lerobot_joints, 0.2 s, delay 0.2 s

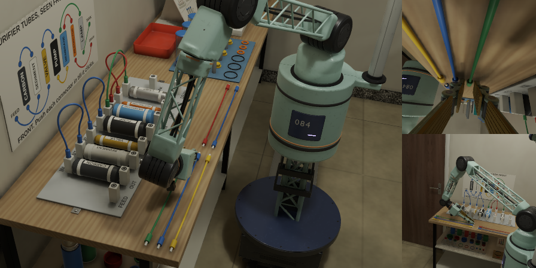R joints 26 62 93 -23 83 -11, 489 -369 26, -87 -1 -50, 1 -100 0, 24. Torso joints 155. Base. Camera 1765 -29 1075, -79 -18 -59, -26 96 5
{"j1.pos": 26.0, "j2.pos": 61.9, "j3.pos": 92.7, "j4.pos": -23.0, "j5.pos": 83.3, "j6.pos": -11.0, "grip.pos": 13, "t1.pos": 155.0, "forward.pos": 0.0, "left.pos": 0.0, "turn_left.pos": 0.0}

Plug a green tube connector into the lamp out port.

{"j1.pos": 26.0, "j2.pos": 61.8, "j3.pos": 92.7, "j4.pos": -23.0, "j5.pos": 83.2, "j6.pos": -11.1, "grip.pos": 0, "t1.pos": 155.0, "forward.pos": 0.0, "left.pos": 0.0, "turn_left.pos": 0.0}
